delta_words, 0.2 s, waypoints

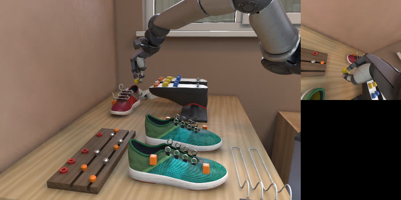R -42 161 856, 0 100 0, -61 0 79, 3, tips 13 28 104, 13 48 105, 5 38 53, -8 36 47. Base. Camera 382, 0 27 96, 100 0 0

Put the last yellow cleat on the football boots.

R right 31 up 11 away 78 cw 10 close 3t501511496i502488495m500499501r500500500 B500500500
